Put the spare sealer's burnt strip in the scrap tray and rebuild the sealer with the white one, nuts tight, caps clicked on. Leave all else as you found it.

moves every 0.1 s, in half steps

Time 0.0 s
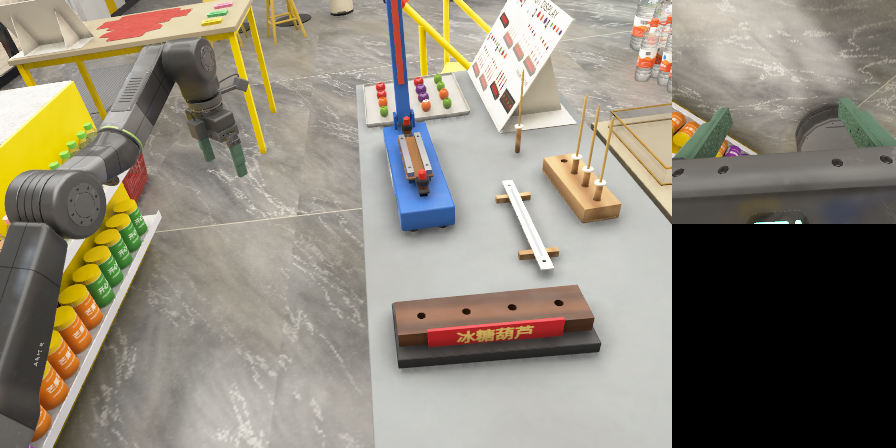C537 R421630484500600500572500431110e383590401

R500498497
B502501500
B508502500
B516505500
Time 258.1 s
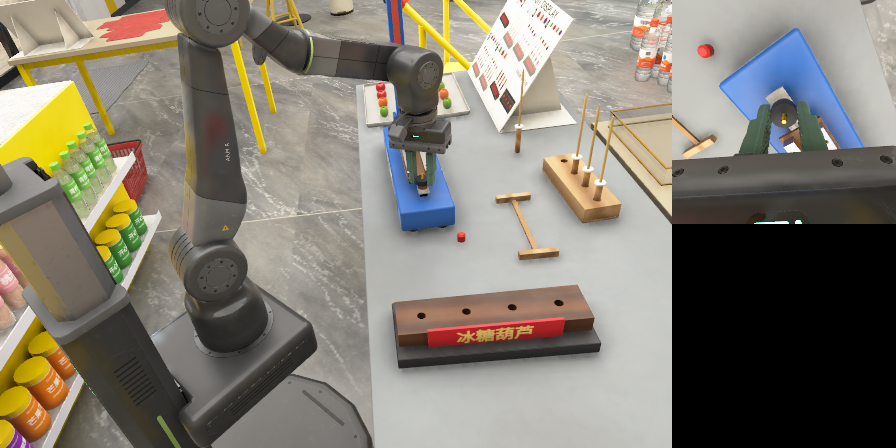C537 R523645469500600500411500546026e447540442

hold
R499500501500500500510
R499500501500500500509
hold
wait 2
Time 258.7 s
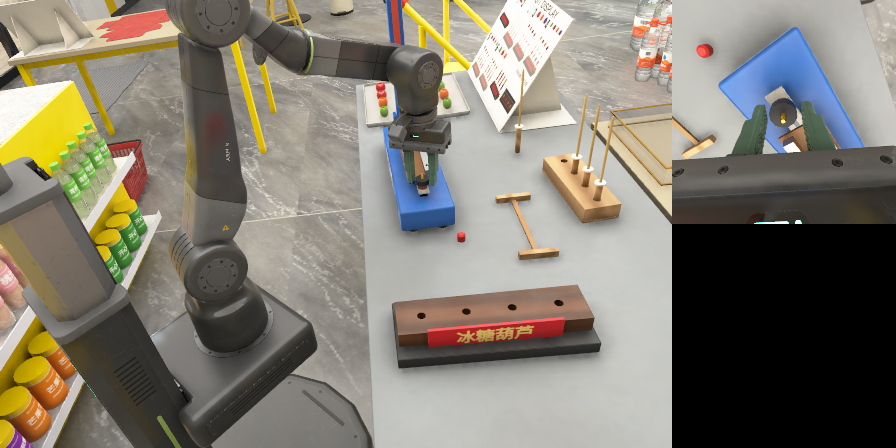C537 R523645469500600500411500546035e447540442

hold
R499498499500482500500
R499498499500452500500
R499498499500422500500
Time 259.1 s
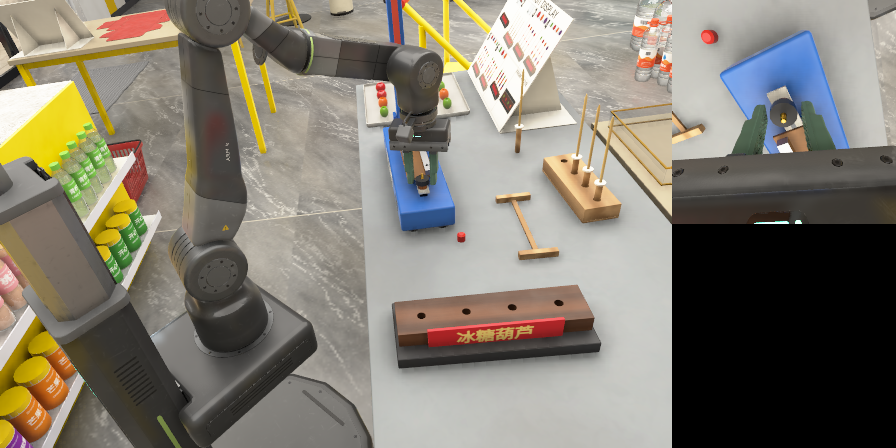C537 R523645469500600500403500523035e447540442

R499498499500402500500
R499500499500394500500
R499500499500392500500
R497500500500390500500
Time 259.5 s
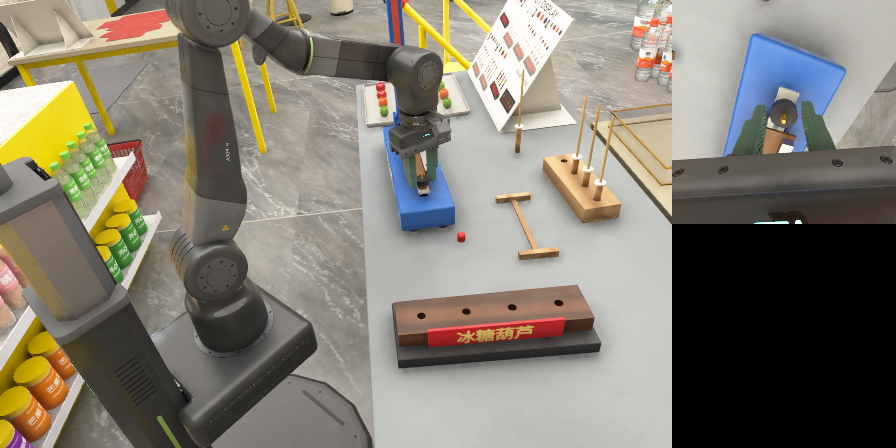C537 R523645469500600500415500447035e447540442

R499498501500390500500
R500498500500390500500
R499498499500390500500
R499500499500390500500
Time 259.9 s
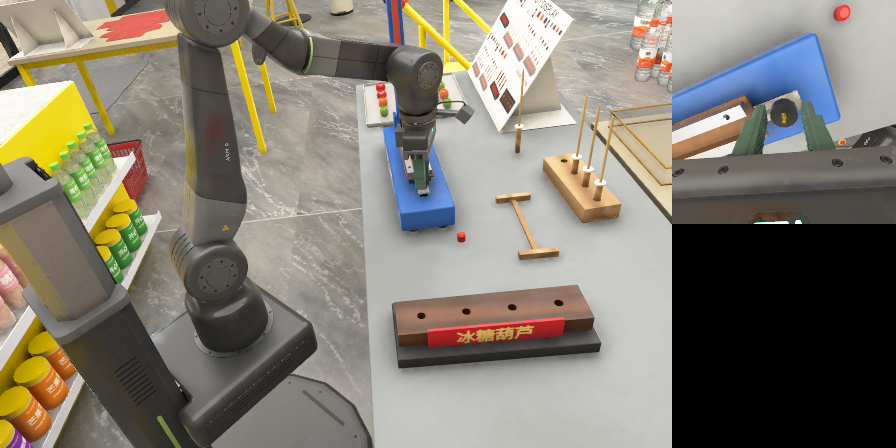C537 R523645469500600500482500402035e446540442

R497500500500390500500
R497500500500390500500
R499498499500390500500
R500498500500390500500
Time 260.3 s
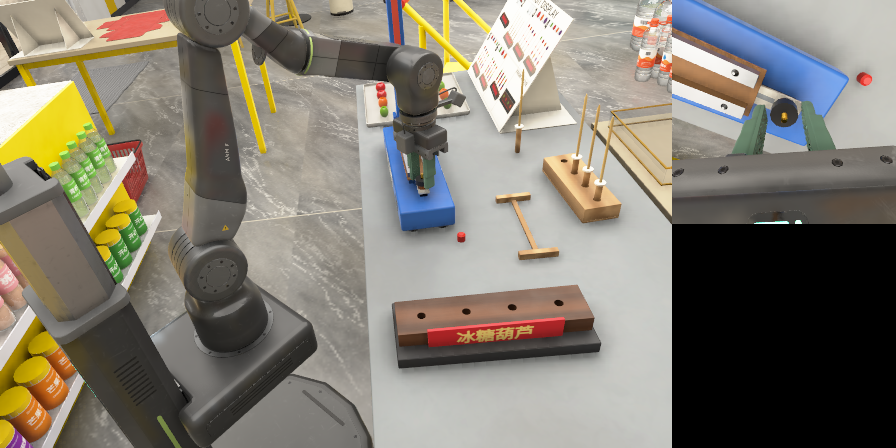C537 R523645469500600500560500420035e446540442

R500498500500390500500
R497500500500390500500
R499500499499390499500
R499498499499390499500
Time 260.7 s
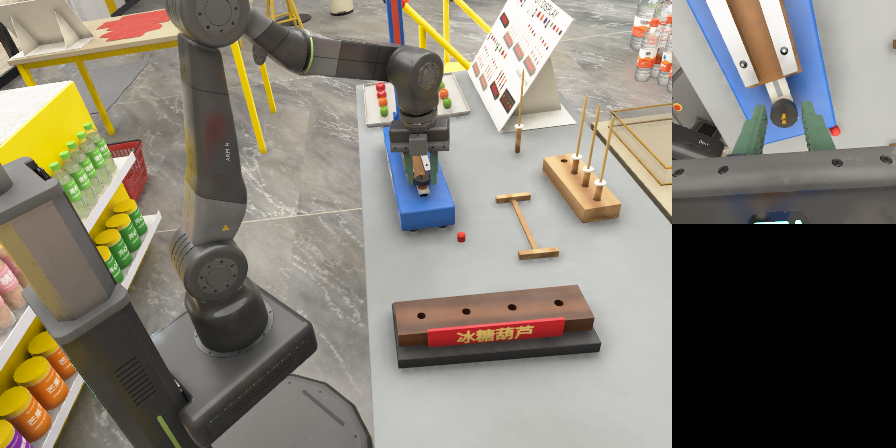C537 R523645469500600500598500480035e447540442

R497498500500390500500
R497498500500390500500
R500500500500392500500
R500500500500398500500
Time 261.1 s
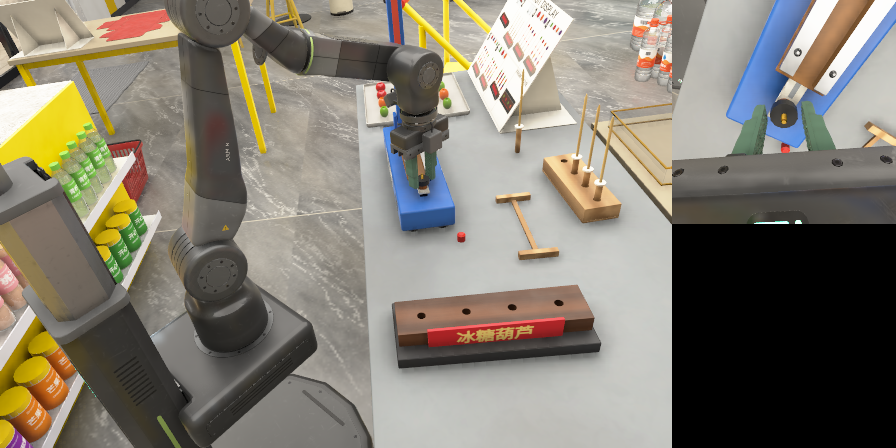C537 R523645469500600500575500566035e447540442

R499498499500410500500
R499498499500438500500
R499498499500472500500
hold
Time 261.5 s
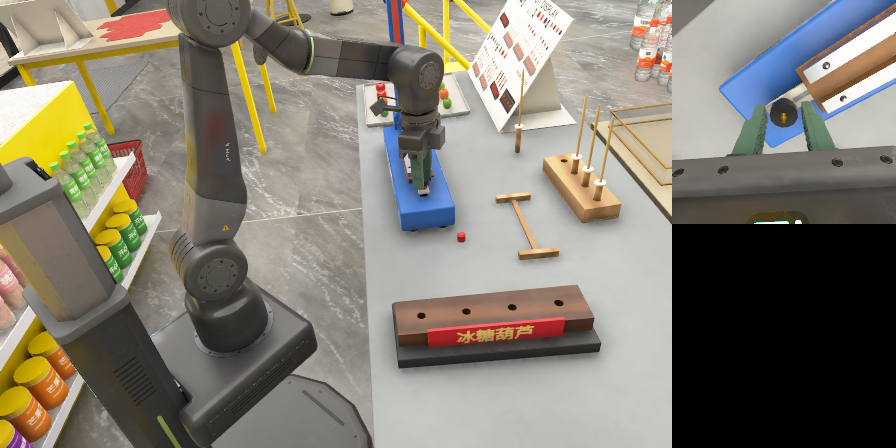C537 R523645469500600500546500589035e447541442

hold
hold
R497500500500500500465
hold
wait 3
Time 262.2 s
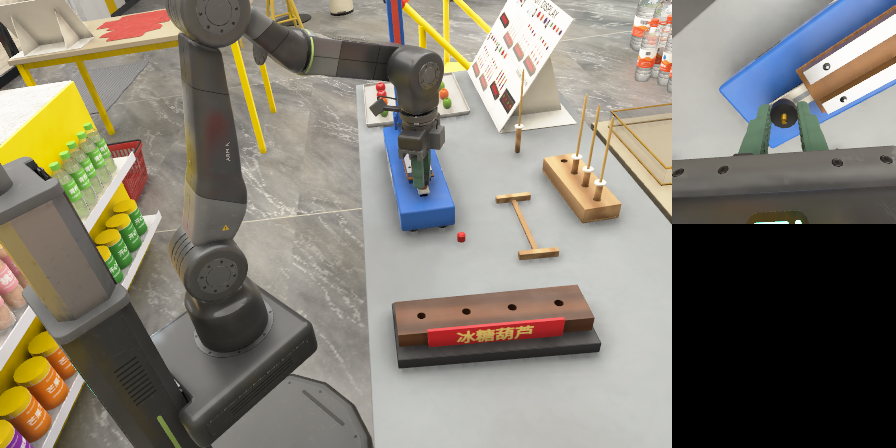C537 R522645469500600500546500589026e447540442

hold
R500498500501516499500
R500498500501546499500
R500498500500576500500
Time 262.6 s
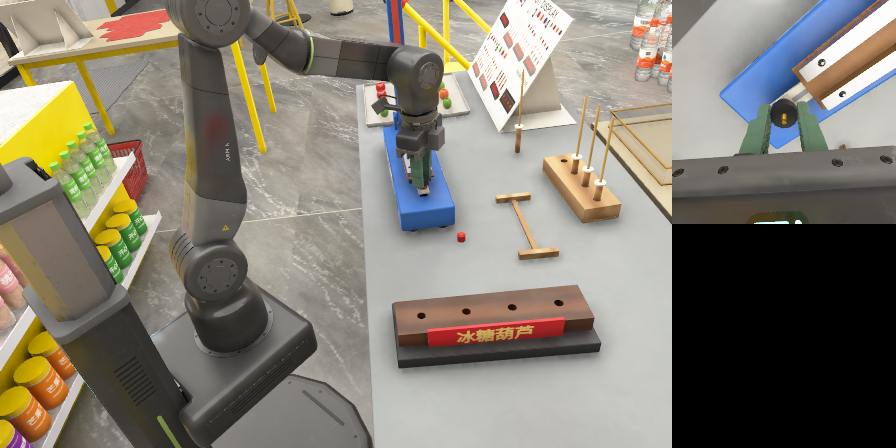C537 R522645469500600500559500581026e447540442

R500498500500596500500
R499498499500604500500
R499498499500606500500
R499498499500608500500
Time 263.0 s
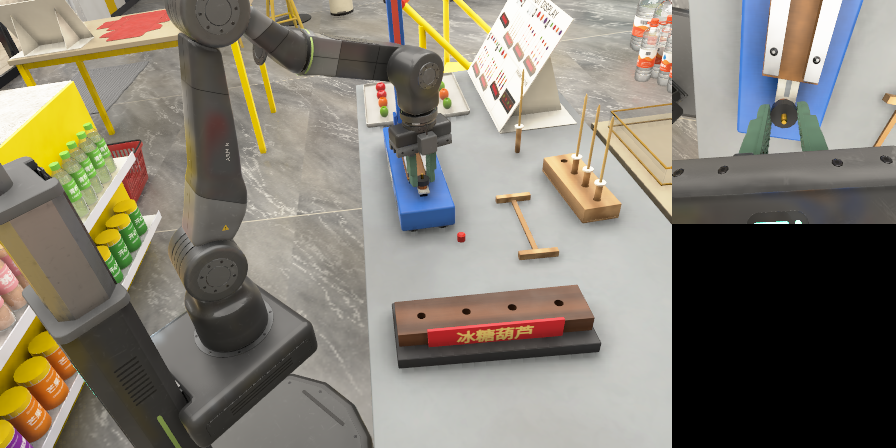C537 R523645469500600500596500528026e447540442

R499498499500608500500
R499498499500608500500
R499498499500608500500
R497498500500608500500
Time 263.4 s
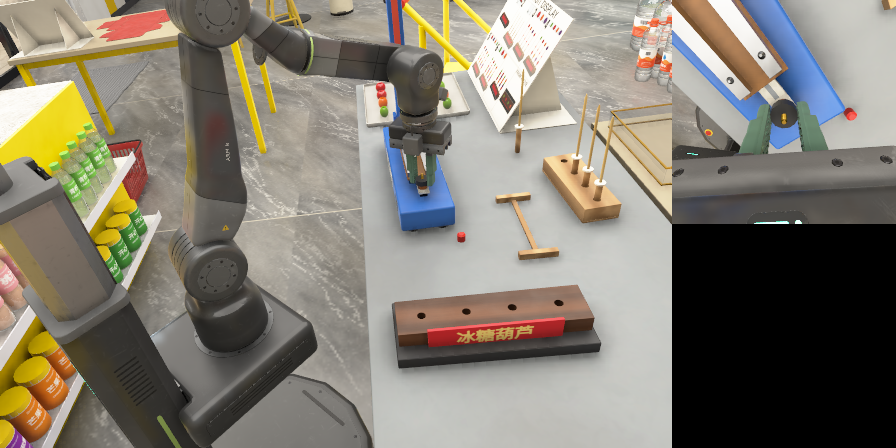C537 R523645469500600500581500441026e447540442

R497498500500608500500
R497498500500608500500
R497498500500608500500
R497498500500606500500
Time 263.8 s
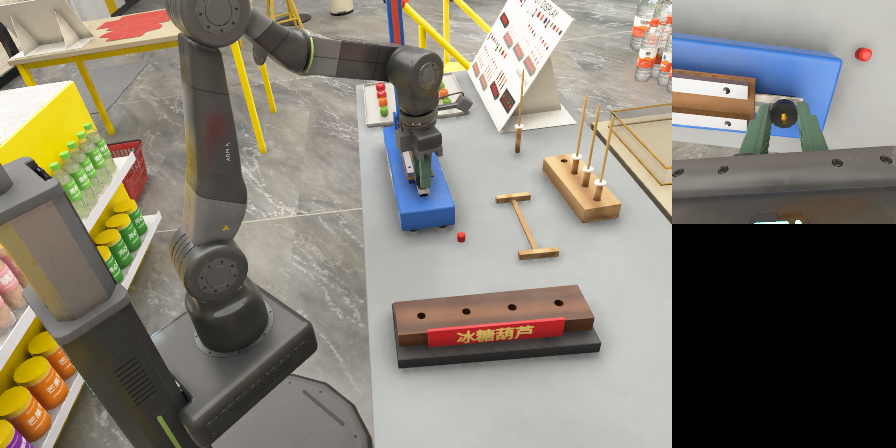C537 R523645469500600500513500401026e447540442

R497498500500606500500
R497498500500608500500
R497498500500608500500
R497498500500602500500
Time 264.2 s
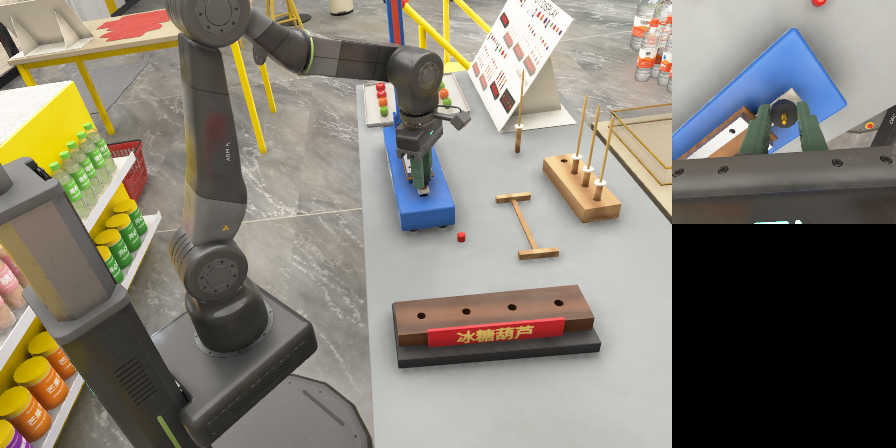C537 R523645469500600500438500421026e447540442

R497498500500594500500
R497498500501582501500
R500498500500572500500
R499498499500560500500
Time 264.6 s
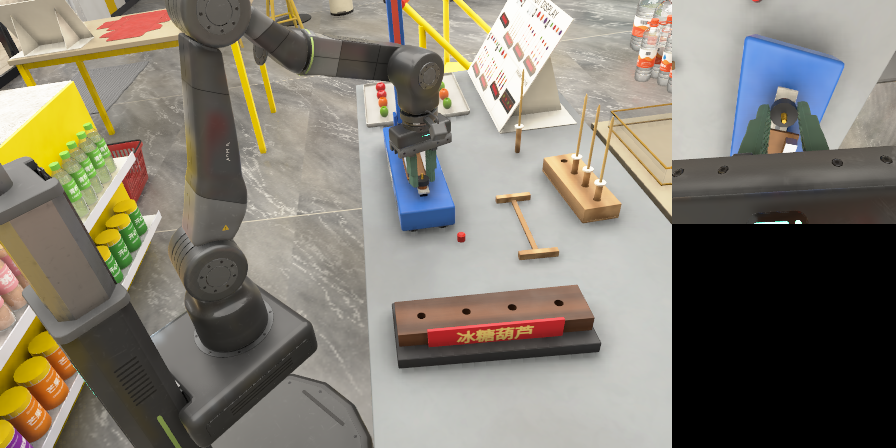C537 R523645469500600500405500470027e447541442

R497498500501548499500
R499498499501534499500
hold
R497498500500506500500
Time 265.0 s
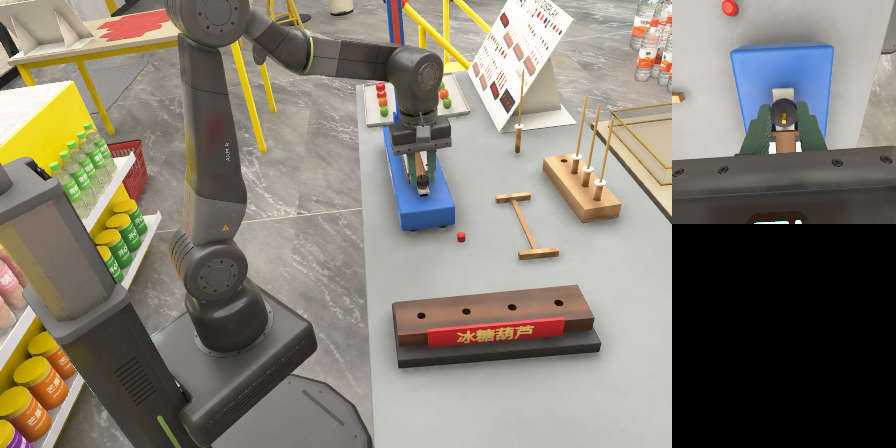C537 R523645469500600500400500493025e447540442

hold
hold
R499498499500524500500
R499498499500544500500
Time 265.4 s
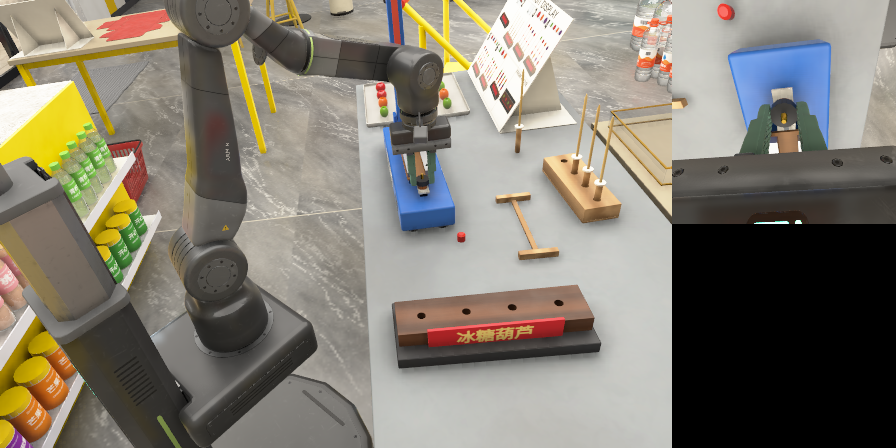C537 R523645469500600500400500504025e447540442

R499498499500552500500
R497498500500550500500
R497498500500534500500
hold
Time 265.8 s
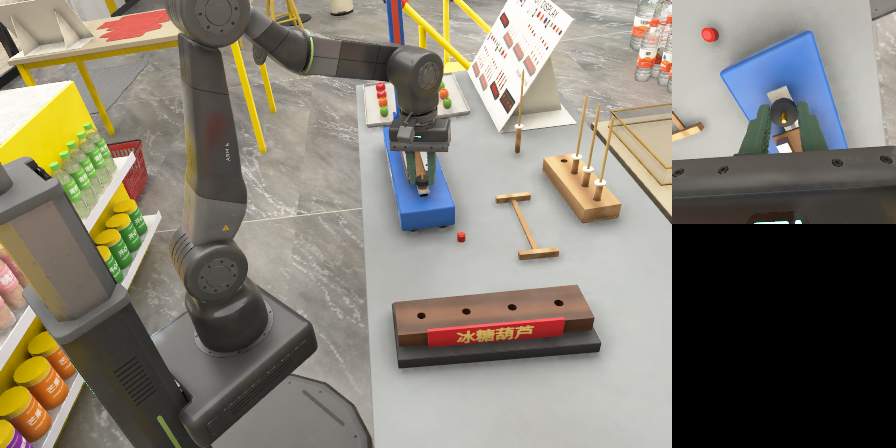C537 R523645469500600500404500529026e447540442

hold
R499500499500504500511
hold
hold
hold
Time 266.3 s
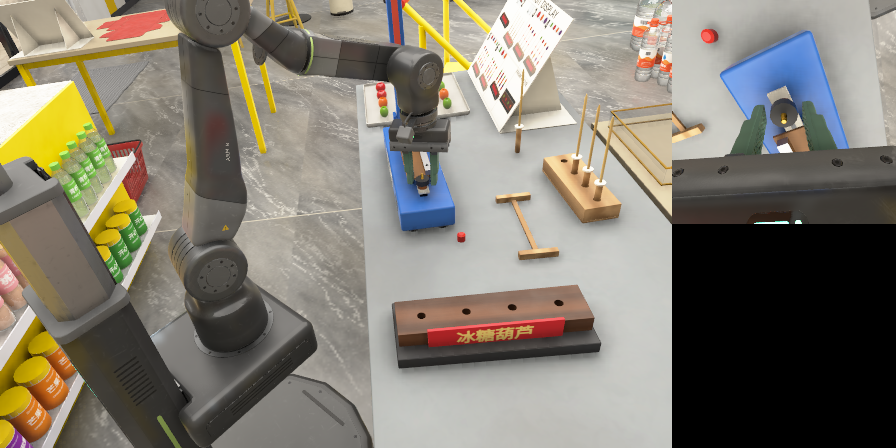C537 R523645469500600500405500530037e447540442

R497496500
R497484500
R499472499
R503470494500494500500
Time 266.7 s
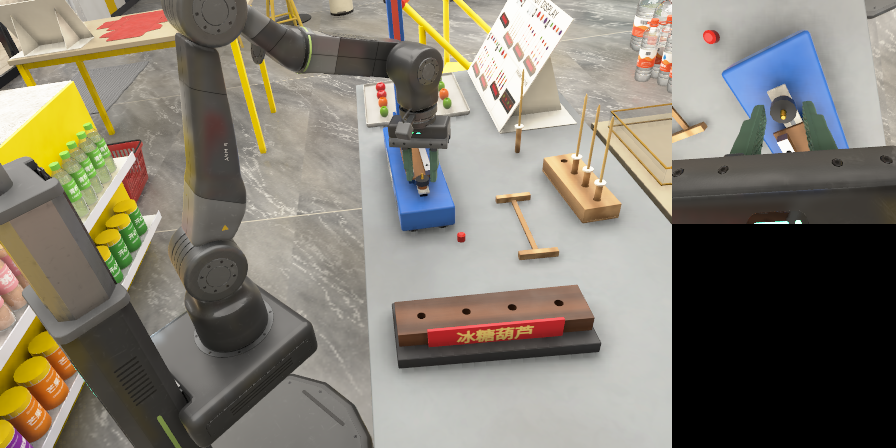C537 R522642469500600500405500531037e445540441

R507474487500482500500
R510488480500454500500
R513500477500426500500
R515508475500408500500
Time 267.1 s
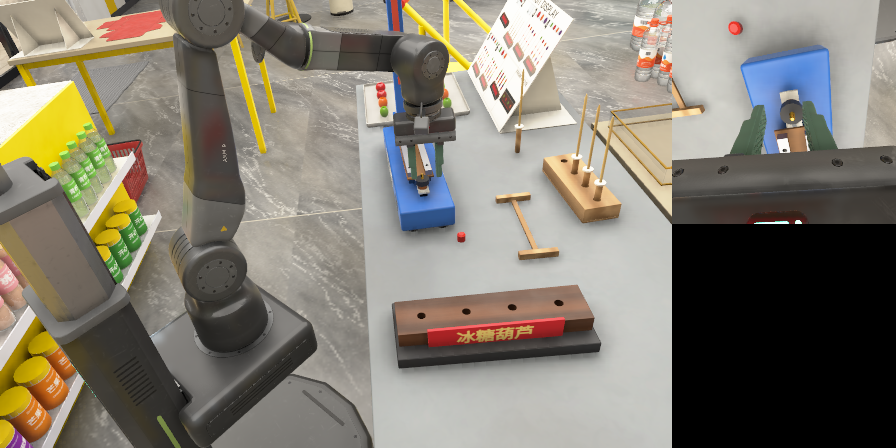C537 R525639465500600500400500499037e446540440

R515510475500400500500
R515512475500398500500
R513512477500398500500
R510512477499396499500
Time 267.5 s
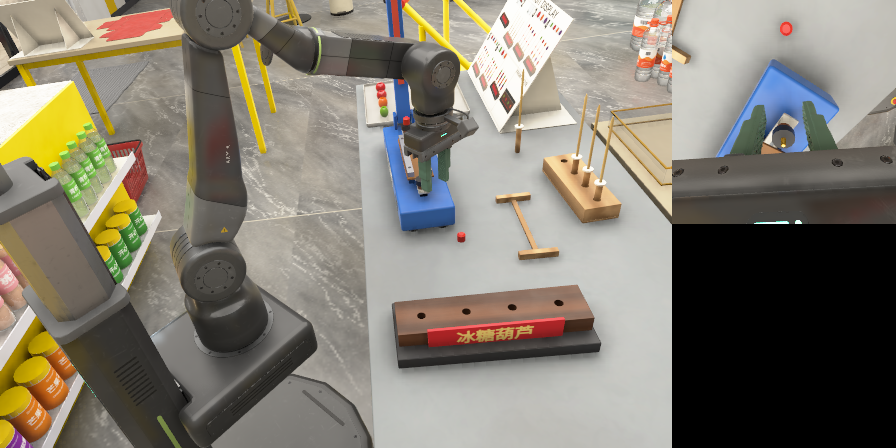C537 R528642460500600500428500430037e449541439

R510514477499396499500
R512514478500396500500
R513514477500396500500
R512514478500396500500
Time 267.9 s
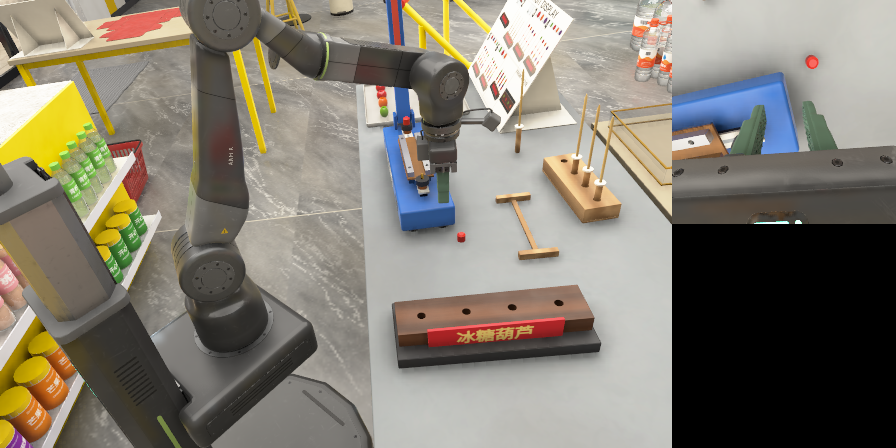C537 R531645455500600500499500400037e452542439

R512514478500398500500
R512516478500398500500
R510516480500396500500
R510516480500396500500
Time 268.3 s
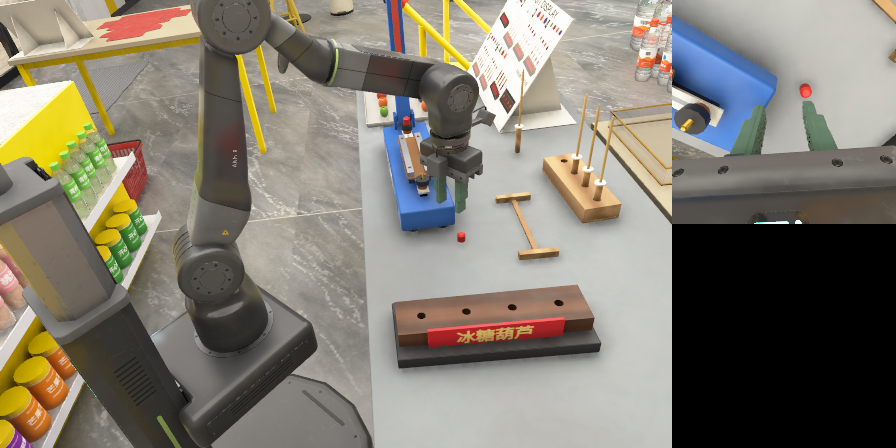C537 R534649450499600500569500428037e456543439

R510518480500398497500
R510520480500404497500
R510522480500414500500
R508524486500444500500
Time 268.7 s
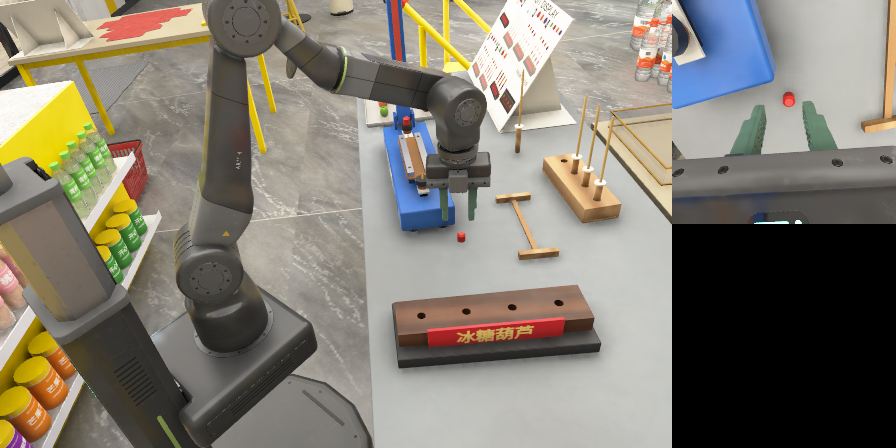C537 R537654446500600500600500490037e460544438

R502524491500474500500
R498512496
R499502499499498499500
hold
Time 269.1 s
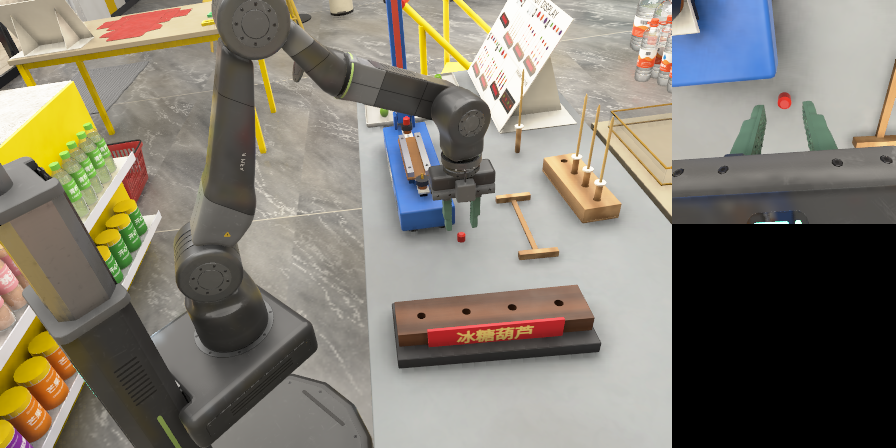C537 R538657445500600500600500502037e462545438

hold
hold
R497508500500500500493
R497518500
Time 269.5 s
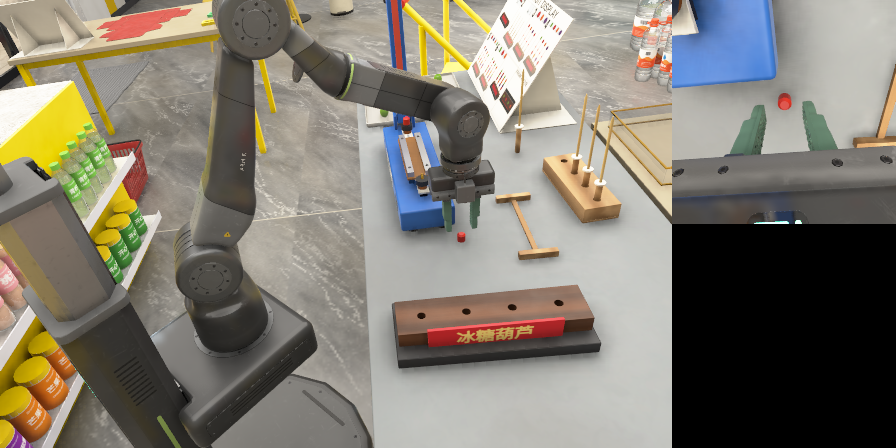C537 R537658445500600500600500503037e462545438

R500526500
R500528500
R499526499
R497518500
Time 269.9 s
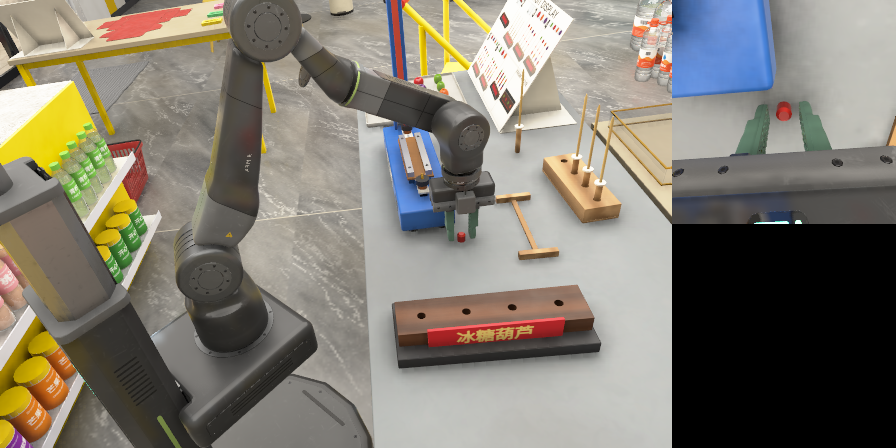C537 R538664445500600500600500503030e465547439

R497510500
hold
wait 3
R499498501500500500470
hold
